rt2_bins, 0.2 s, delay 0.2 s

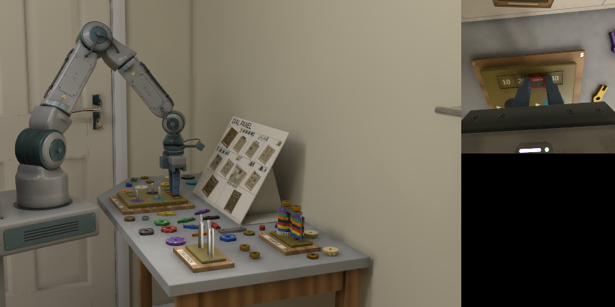R 471 -84 43, 0 0 -100, -34 -94 0, 25. Base. Camera -708 -1624 513, 67 72 -18, 74 -68 1

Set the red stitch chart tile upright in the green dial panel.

0 128 128 128 128 128 128 163 128 128 128
